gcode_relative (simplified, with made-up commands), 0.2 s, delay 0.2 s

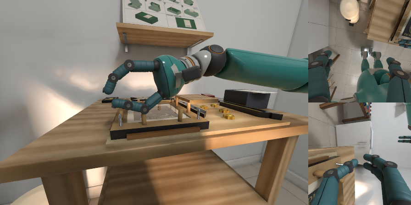R 380 -40 894, 0 95 -32, 0 32 95, 11, tips 0 -12 145, 12 17 147, -12 16 146. L 358 192 1070, 0 0 -100, 0 -100 0, 126, tips 0 75 145, 12 -74 147, -12 -74 147. Base. Camera 177 -34 926, 91 -36 -22, -37 -93 0

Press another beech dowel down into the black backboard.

T1 G91 G1 X0.5 Y-0.1 Z-2.9 A0.0 B0.0 C0.0 S21.1
T1 M100 (thumb) 0.0 -1.1 -0.1
